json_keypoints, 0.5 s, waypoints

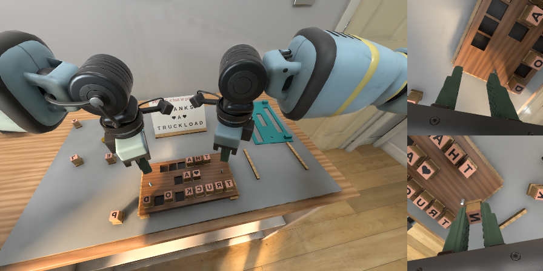R 449 -58 910, 0 0 -100, 95 -30 0, 17. L 426 148 903, 0 0 -100, -91 -41 0, 34. Base. Head 0 47. Camera 220 0 1223, 68 0 -73, 0 -100 0
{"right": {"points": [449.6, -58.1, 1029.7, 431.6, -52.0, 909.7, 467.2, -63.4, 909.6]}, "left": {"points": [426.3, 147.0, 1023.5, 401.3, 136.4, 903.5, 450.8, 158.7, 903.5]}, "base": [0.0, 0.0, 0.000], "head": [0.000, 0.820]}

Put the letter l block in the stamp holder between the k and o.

{"right": {"points": [450.3, 56.8, 1025.2, 440.2, 55.3, 905.2, 460.3, 58.6, 905.2]}, "left": {"points": [453.0, 289.2, 1023.3, 429.8, 274.4, 903.4, 475.1, 304.4, 903.2]}, "head": [-0.002, 0.820]}
